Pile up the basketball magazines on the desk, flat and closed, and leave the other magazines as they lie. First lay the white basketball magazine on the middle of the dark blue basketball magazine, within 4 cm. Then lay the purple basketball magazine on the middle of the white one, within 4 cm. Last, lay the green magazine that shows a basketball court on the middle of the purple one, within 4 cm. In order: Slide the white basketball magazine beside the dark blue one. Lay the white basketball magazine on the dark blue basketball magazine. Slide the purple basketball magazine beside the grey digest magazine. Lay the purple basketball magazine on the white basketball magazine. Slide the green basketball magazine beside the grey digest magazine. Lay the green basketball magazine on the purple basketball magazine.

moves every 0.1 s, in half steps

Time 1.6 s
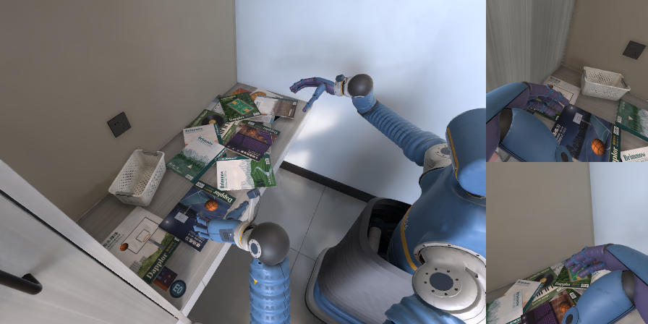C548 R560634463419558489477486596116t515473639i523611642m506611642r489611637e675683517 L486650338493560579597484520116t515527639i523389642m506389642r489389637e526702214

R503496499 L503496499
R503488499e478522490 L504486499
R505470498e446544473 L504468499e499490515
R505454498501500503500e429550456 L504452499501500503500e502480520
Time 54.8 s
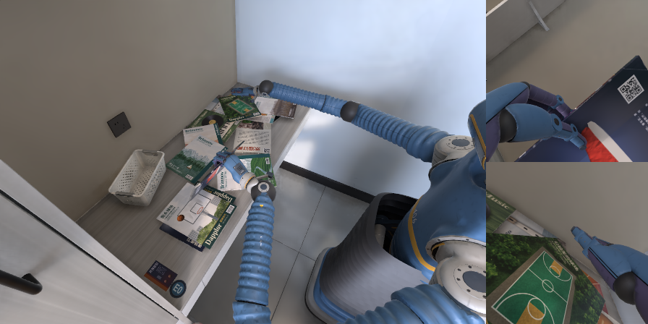C548 R500710568479596519436472571031t562620584i527661611m504672618r482659617e644681505 L476670401440556557541583462002t516467645i524450641m506450641r490451637e511673238

R444478495493556489500 L418494420501498503500e525484428
R449490501495550490500 L418494420
R455516518498532493500 L417494422500498500500t504467494m499506497
R459540532 L422498426500498500500
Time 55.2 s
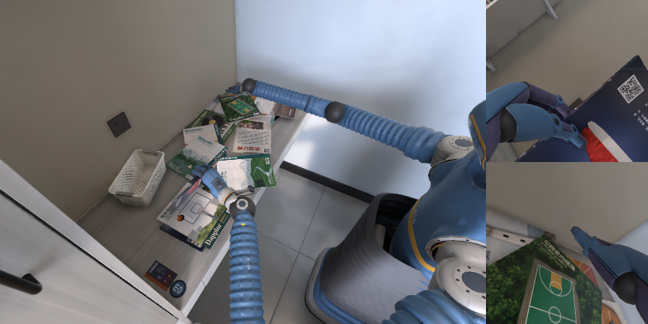C548 R489709569491598518462480590031t562620584i527661611m504672618r482659617e619673493 L458671384439556556541583462002t516467645i524450641m506450641r490451637e516669223

R473552539 L443506444e518498466
R484546533 L464514464
R496524522 L484508484
R502508507
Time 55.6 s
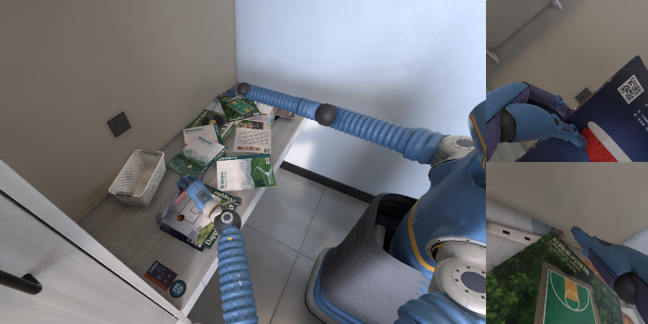C548 R484719576492598519462480590031t562620584i527661611m504672618r482659617e607670484 L448674375439556556541583462002t516467644i524450641m506451641r490451637e520669217

hold
hold
hold
R505498498 L503494499
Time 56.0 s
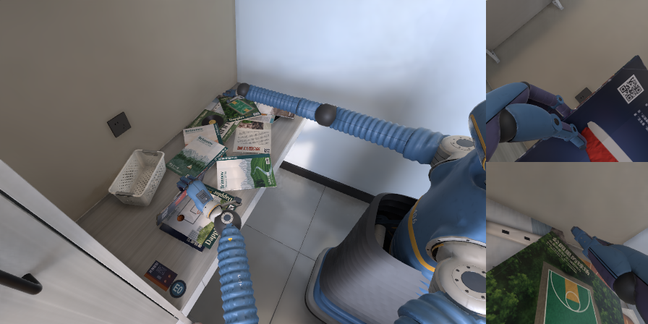C548 R484719576492598519462479590031t562620584i527661611m504672618r482659617e606670484 L448673375439556556541583462002t516467644i524450641m506451641r490451637e520669217

L508506496501498503500
L517524493504498506500
L527544488507500509500
L536556483511500510500e522554485
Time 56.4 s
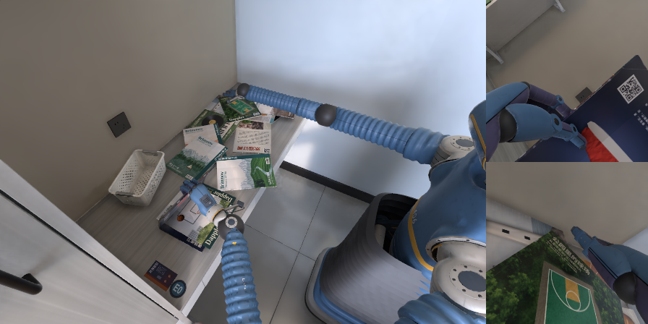C548 R484719576492598519462479590031t562620584i527661611m504672618r482659617e606670484 L451679374437553557539585465002t516467644i524450641m506451641r490451637e522674215

L541560480512500513500
L545560480513500517500t503467494m500505497r500505498
L545562480515500518500
L543564481515500518500
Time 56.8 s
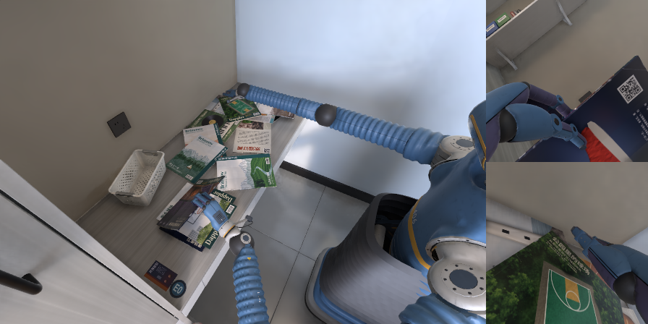C548 R484719576492598519462479590031t562620584i527661611m504672618r482659617e606670484 L459691370432540561530592474002t516467644i524450641m506450641r490451637e529687210

R504496499 L538566484514500515500e527556495
L532568486512500513500e522546499
L525564490507500509500
L517554493
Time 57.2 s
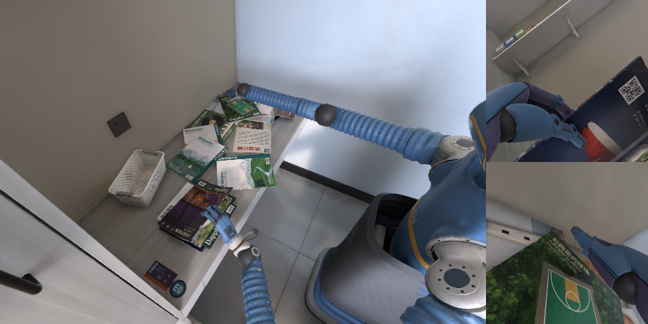C548 R484719576492598519462479590031t562620584i527661611m504672618r482659617e606670484 L466706366428528564521596481002t516467645i524450641m506450641r490451637e534696209

L510534497
hold
L504500501
Lt502467494m500505498r500506497
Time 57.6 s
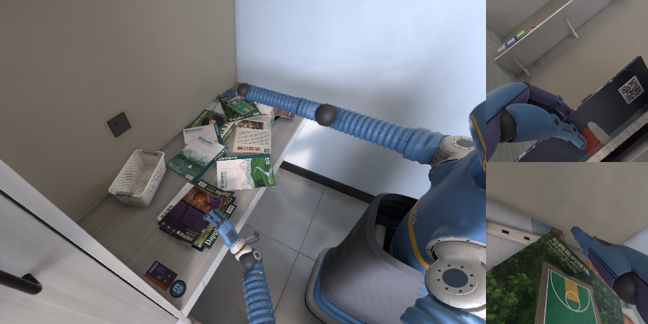C548 R484719576492598519462479590031t562620584i527661611m504672618r482659617e606670484 L467710366428527564520596482002t516467645i524449641m506450641r490451637e535698209

hold
hold
hold
L503494503
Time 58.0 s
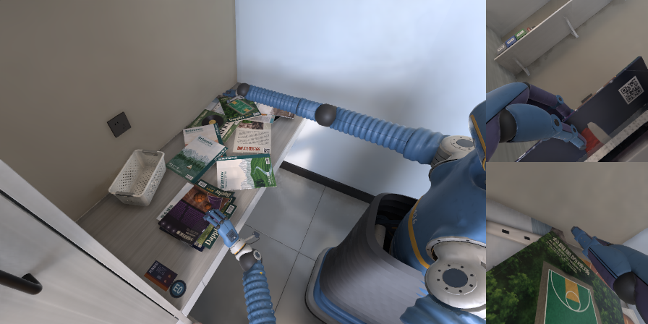C548 R484719576492598519462479590031t562620584i527661611m504672618r482659617e606670484 L467711366428527564520596482002t515467645i524450641m506450641r489451637e535698209

hold
hold
hold
Lt501483498i496512494m500502499r501503499
Lt500501500i500501500m500501500r500501500
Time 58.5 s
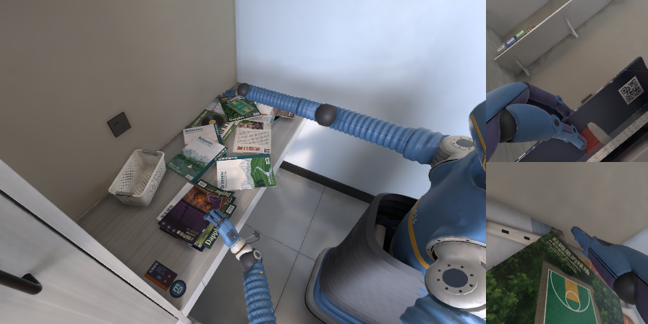C548 R484719576492598519462479590031t562620584i527661611m504672618r482659617e606670484 L467710366428527564520596482003t515467645i523449641m506450641r489451637e535699209

Li501500500m500499500r500499500
Li501499500
Lt500499500m500499499r500499500
Lt500499500i500499499m500499499r500499500
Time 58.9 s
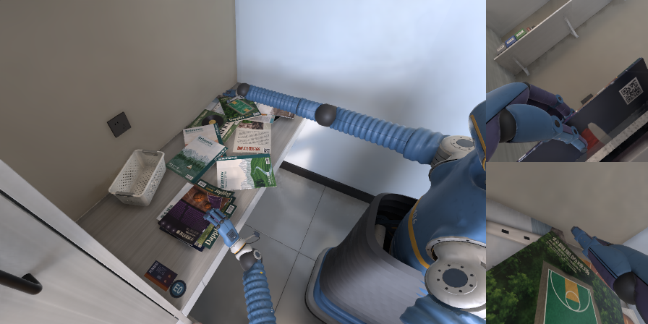C548 R484719576492598519462479590031t562620584i527661611m504672618r482659617e606670484 L467710366428528564521596482008t515470645i524447642m506448641r489449638e535699209

Lt500503500i500495499m500494500r500494499
Lt500508500i500491500m500491501r500490499
Lt500510500i499492501r500491500
Lt500508499i499497501
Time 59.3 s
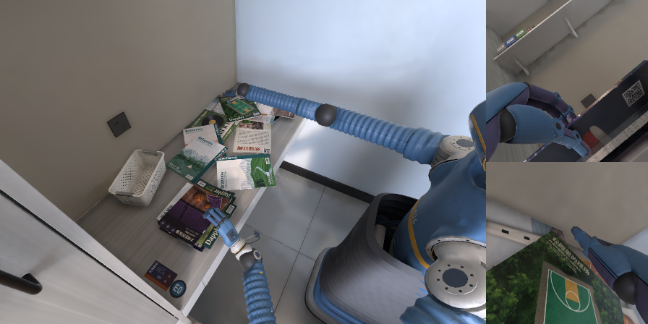C548 R484719576492598519462479590031t562620584i527661611m504672618r482659617e606670484 L467710366428528564521596482027t515481645i524438642m506439642r489439637e535699209

Lt500505499
hold
L515496495t500499499
L538496484
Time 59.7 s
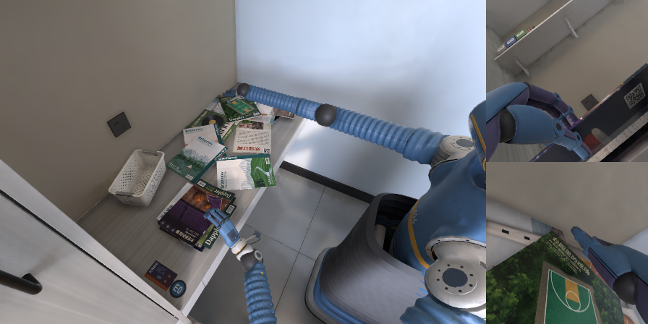C548 R484719576492598519462479590031t562620584i527661611m504672618r482659617e606670484 L469710365428528564521596482028t515482644i523439642m506439642r489439637e536698208

L561496472t499505499i500494500m500494500r501493500e516488472
L578494470500502500500t499512499i500490500m500490500r501490500e518482468
R505496498 L587494493t499517498i500488500m500488500r500488500
L591500530499502497500t500514498i500491500m500492500r500492500
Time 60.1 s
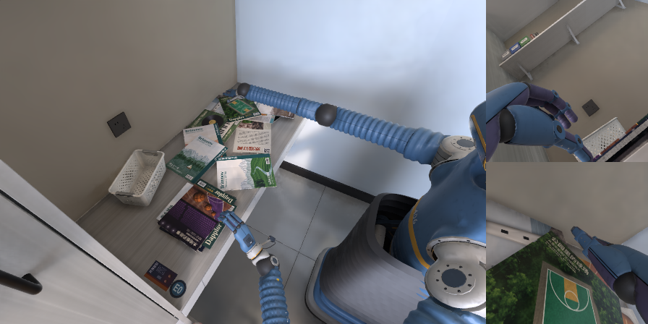C548 R484719576492598519463479590031t562620584i527661611m504672618r482659617e606670484 L485710362429528565521596481050t514492644i523428642m506428642r490427637e539695202

L594502558497504497500
R504498499 L593498569497506497500t500499500e486548552
L594496569497506497500t500496501e484548558
R506494500 L594496571497504497500t500495501e486554565
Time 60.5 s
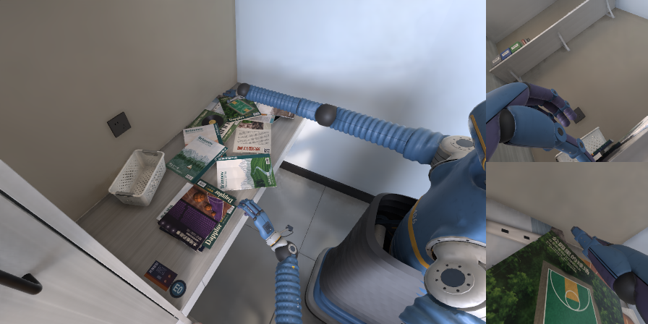C548 R484719576492598519462479590031t562620584i527661611m504672618r482659617e607670484 L505711376432531566523595479054t515494644i523425642m506425642r490425637e537705211

L594496571496504499500e487558572
R503496497 L592496570496504499500t500499500e491558575
L593498569497506497500e493560580
L593496569497506497500e496558583
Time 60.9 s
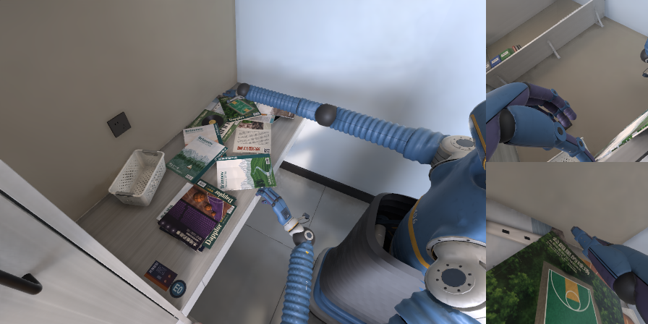C548 R484719576492598519462479590031t562620584i527661611m504672618r482659617e606670484 L524711391435534567524594475053t515493644i523425642m506425642r490425637e536717227

R504496499 L593498569497504497500e498560590
L593494569497504497500e503558594
L593498569497504497500e508556598
L593498569497506497500e512554599
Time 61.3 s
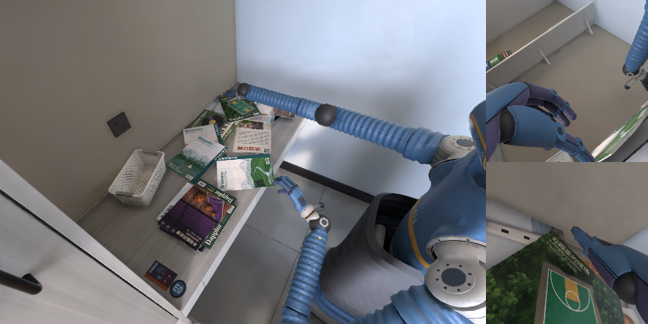C548 R484719576492598519462479590031t562620584i527661611m504672618r482659617e606670484 L544711405437537568525593473053t515493644i523425642m506425642r490425637e536730246

L591498568497506497500e515552601
L591498568497504497500e521550603
L581496560497504497500e522540595
L564496546e519528572
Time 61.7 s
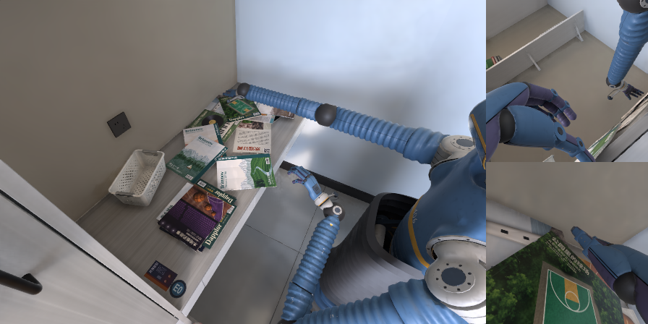C548 R484719577492598519462479590031t562620584i527661611m504672618r482659617e606670484 L562711419440540569526592469053t515493644i523425642m506425642r490425637e541740268

L541498527
L518496510500502500500
hold
hold
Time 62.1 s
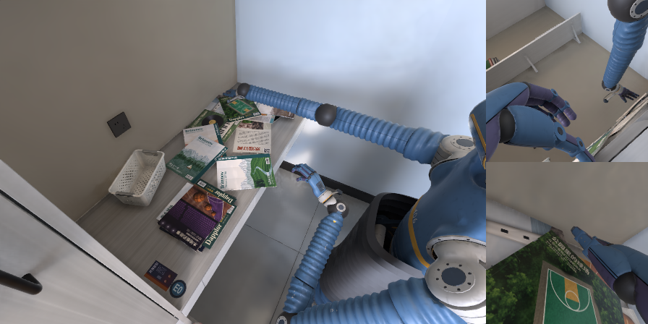C548 R484719577492598519462479590031t562620584i527661611m504672618r482659617e606670484 L565711422441541569526591469053t515493644i523425642m506425642r490425637e543743274

L501496498
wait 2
L499498496
hold
L499496496
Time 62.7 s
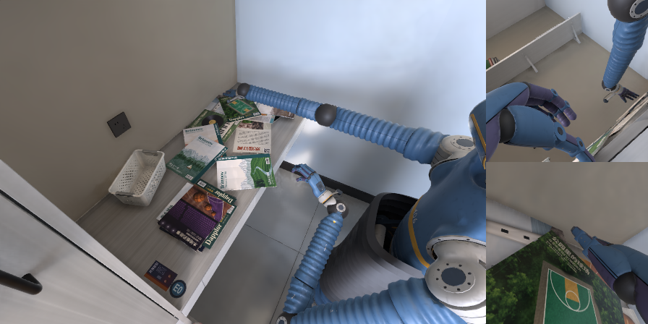C548 R484719576492598519462479590031t562620584i527661611m504672618r482659617e606670484 L565711421441541570526591469053t515493644i523425642m506425642r490425637e543743273

hold
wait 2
R503500497
R503504497
R502506494
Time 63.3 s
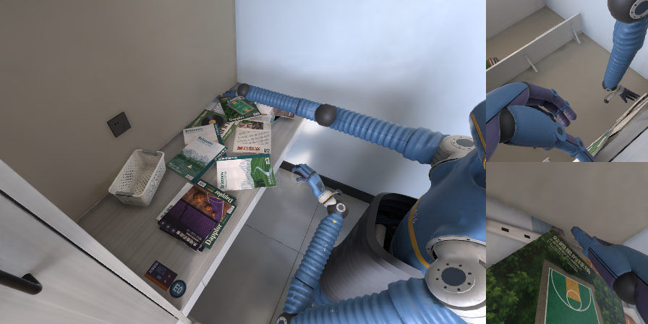C548 R484720577492598519462479590031t562620584i527661611m504672618r482659617e606670483 L565711421441541570526591469053t515493644i523425642m506425642r490425637e543743273

R502506494
R504506495
R503506497
R503506497
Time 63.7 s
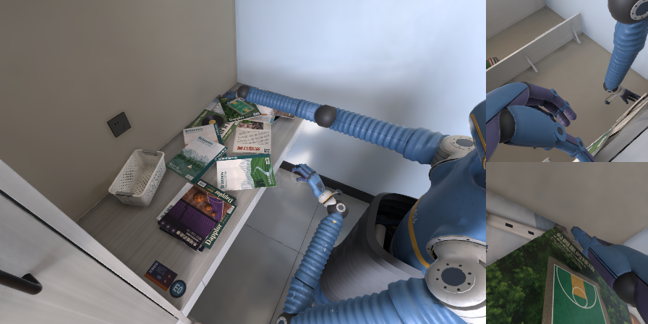C548 R484723577492598519462479590031t562620584i527661611m504672618r482659617e605671482 L565711421441541570526591469053t515493644i523425642m506425642r490425637e543743273

R502506494
R504506495
R504506495
R504506495r500503496
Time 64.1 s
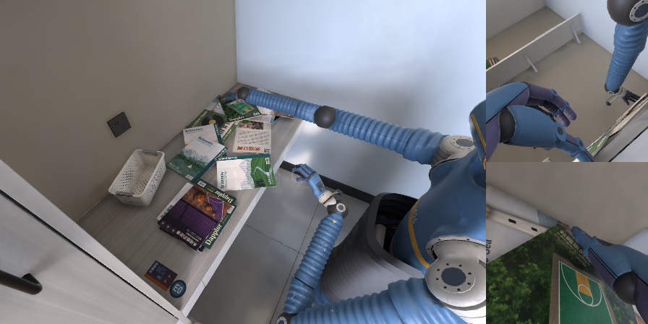C548 R484725577492598519462479590031t562620584i527661611m504672618r482660616e605672482 L565711421441541570526591469053t515493644i523425642m506425642r490425637e543743273

R504508495r500503496
R504508495r500503496
R504508495r499503495
R504508495r499503495
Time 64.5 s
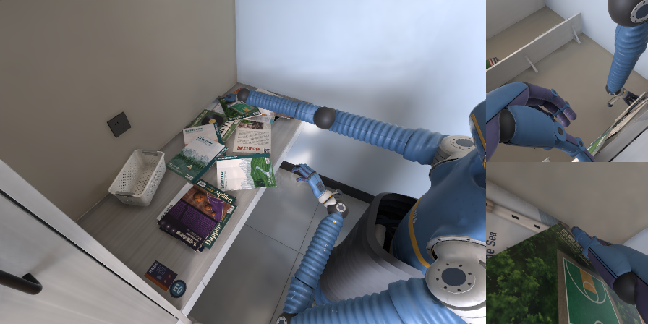C548 R484728577492598520463479590031t562620584i527661611m504672618r482662614e604673481 L565711421441541570526591469053t515493644i523425642m506425642r490425637e543743273

R504492495r499503495
Rr500502495
Rr500503494
Rr500504494
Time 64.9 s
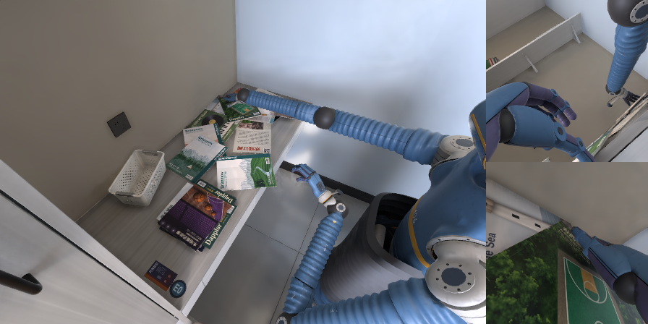C548 R484727577492598520462479590032t562620584i527661610m504672618r481664610e604673481 L565711421441541570526591469053t515493644i523425642m506425642r490425637e543743273

Rr500499501
Ri500499501r500497505
R504496495
R504504495
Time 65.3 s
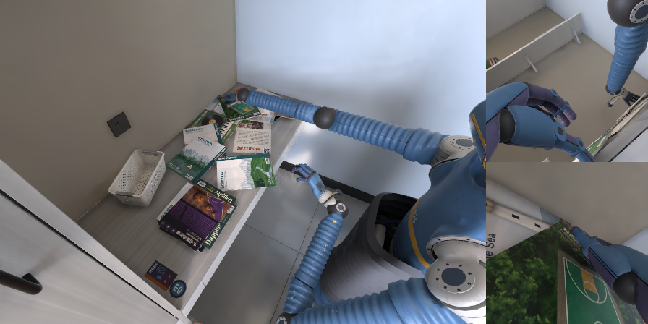C548 R484727577492598519462479590032t562620584i527661610m504672618r481663611e604673481 L565711421441541570526591469053t515493644i523425642m506425642r490425637e543743273

R504510489i500499502
R510510472500494500500
R516504455498490499500
R522502444498488499500i500498502m500499500r501498502
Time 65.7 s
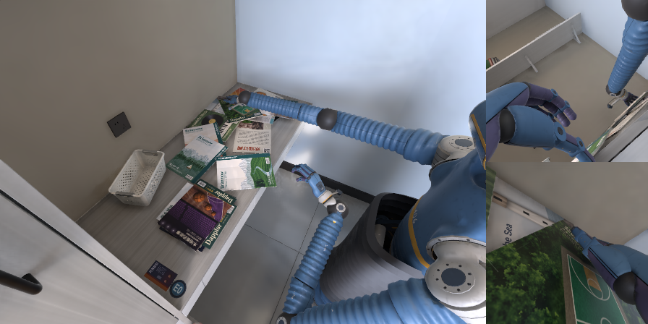C548 R485729572491598520459478589033t562620584i527663609m504673617r481664611e612679486 L565711421441541570526591469053t515493644i523425642m506425642r490425637e543743273

R520500437497486501500i500498502 L501496498
R522504438496486499500i500498502m501499501
R524504438496484499500i499497504m501497503
R524504438496484499500r501497504
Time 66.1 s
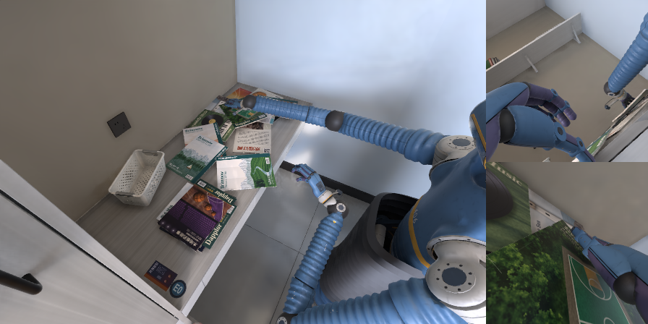C548 R489729560489597520451477584033t562620584i527662610m504676613r482665610e626687494 L565711421441541570526591469053t515493644i523425642m506425642r490425637e543743273

R526506443496486499500i499496504m500496504r500496504
R524504451494488498500i500498502m501495507r500496505
R519506464495492496500i500498502m501494508r500495505
R512506479495496496500i500497503m500496505r500495506
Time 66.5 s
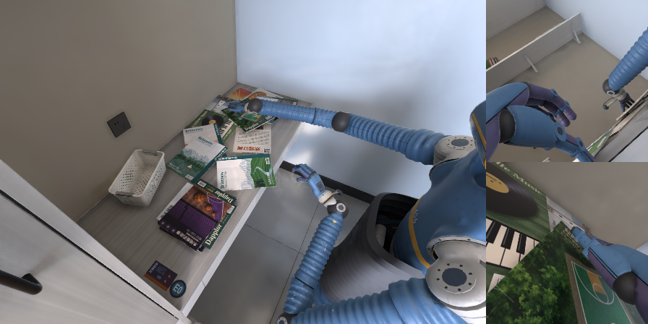C548 R493729550487597519444477580033t562620584i527661610m505675614r482665610e636692497 L565711421441541570526591469053t515493644i523425642m506425642r490425637e543743273

Rm500494507
Ri500497503m500494507r500494507
Rm500493508
R507506492i500497504m500493508
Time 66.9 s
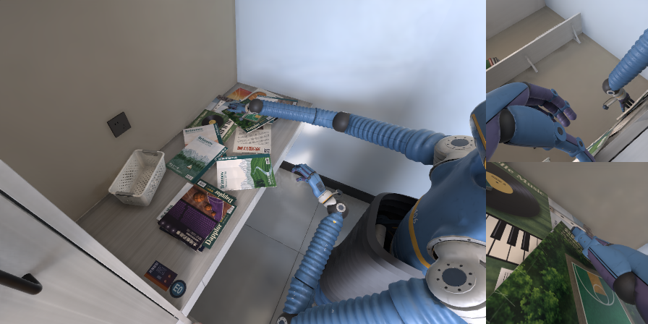C548 R494729549486597519444477579032t562620584i527660611m505674615r482664610e636692497 L565711421441541570526591469053t515493644i523425642m506425642r490425637e543743273

R522508485491496495500m500492509r500493508
R538508475489492494500
R550508471491490495500m499491509
R554508466491490495500m499491510r499492509
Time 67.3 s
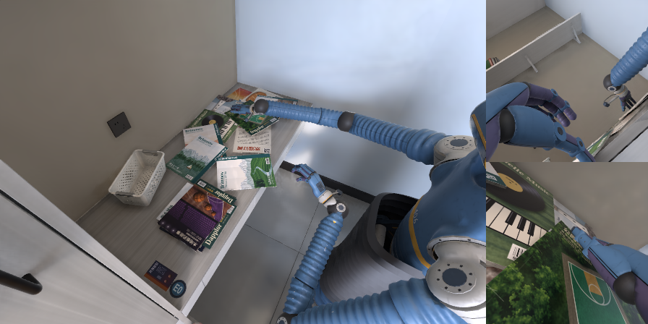C548 R501728545486597518438477575032t562620584i527661611m505674615r482664611e644694500 L565711421441541570526591469053t515493644i523425642m506425642r490425637e543743273

R554508466491492495500
R551508463491492495500i500497503m499491510
R548508460m498490510r499492508
R544506458491498495500i500498501m498490511
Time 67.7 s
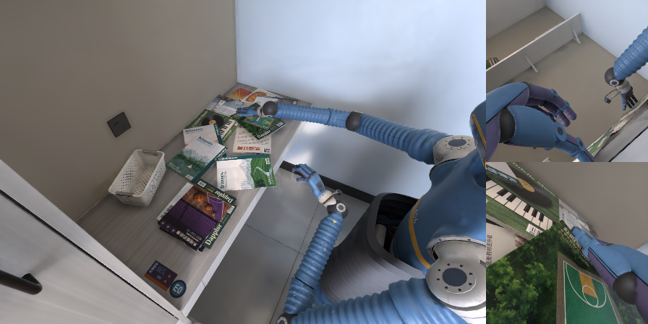C548 R511728537485597516434478572030t562620584i527659613m504672618r481660615e656696504 L565711421441541570526591469053t515493644i523425642m506425642r490425637e543743273

R539504463491498495500i500499500r500496504
R529504472m499495506r500497503
R516504484i500498502m500495505r500498502
Rr500499502
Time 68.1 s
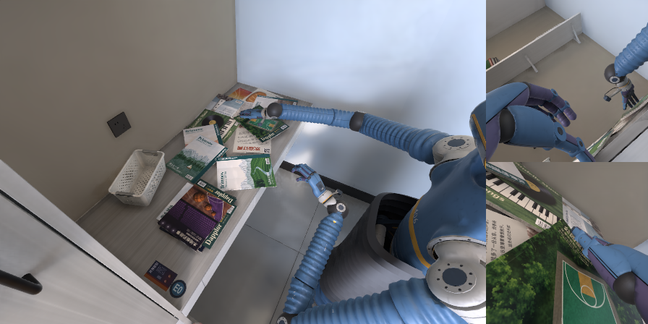C548 R515728533485598515434479572029t562620584i527658613m504671620r482660615e662697505 L565711421441541570526591469053t515493644i523425642m506425642r490425637e543743273

Rr500499501
Ri500499502m500495505r500499501
R507506492m500496504r500498502
R517508481498498495500i500499502r500499501
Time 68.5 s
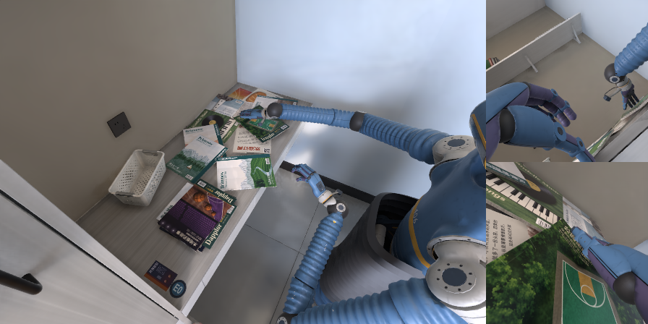C548 R516728532485598514433480572030t562620584i527660612m504672618r482661614e662697505 L565711421441541570526591469053t515493644i523425642m506425642r490425637e543743273

R528506469498496495500i500501500r500499501
R535504461498494495500r500499500
R538504458497494497500i500501500
R539504456497494497500i500499501m501495505r500499500
